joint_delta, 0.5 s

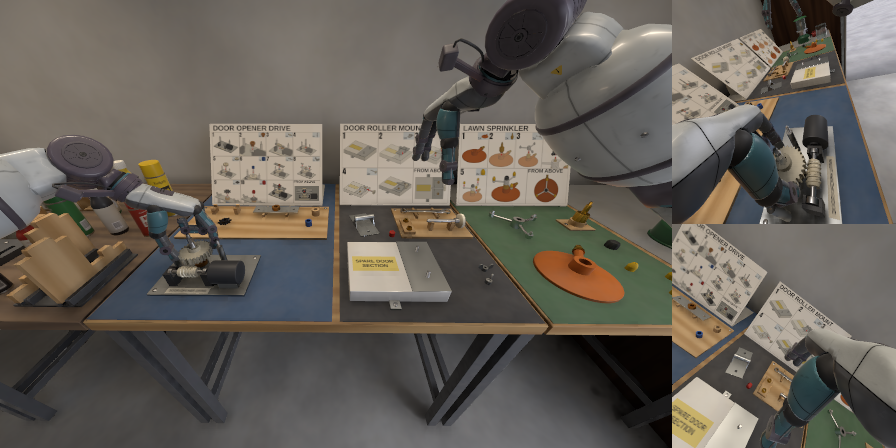R joints 112 52 -44 114 -116 103 -133, 730 -258 259, 0 0 -100, 100 0 0, 119, tips 21 -14 152, 30 130 154, 6 130 155. L joints 126 67 -88 98 122 -66 -37, 708 303 73, -17 -11 -98, -41 91 -3, 41, tips 22 -15 153, 22 -98 155, 9 -55 79. Torso joints 284. Base. Head -5 34. Camera 265 -7 429, 82 -7 -57, -8 -100 0

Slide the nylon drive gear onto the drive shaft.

Rt500500500 L488497501495501501483485t501482498i502517498m500500500 B500500500 E499500
